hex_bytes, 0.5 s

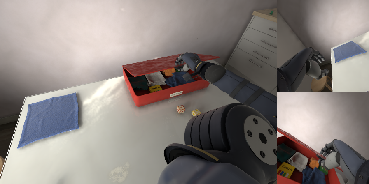R 213 406 581, -19 80 57, -26 -60 75, 17, tips 14 31 124, 21 62 126, 4 63 126, -13 63 121, -28 65 109. L -476 421 40, -11 87 47, 48 46 -74, 30, tips 15 -25 124, 21 -69 125, 4 -70 125, -13 -69 122, -28 -72 109. Base. Head -45 46. Camera 645, 0 72 69, 100 0 0

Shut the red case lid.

8056489387C1808807CBD80E7D980A8018168007FF8168007FF82280180080C800800800800800800800AF9800800800800800800800800800800800800800800800800800800800800
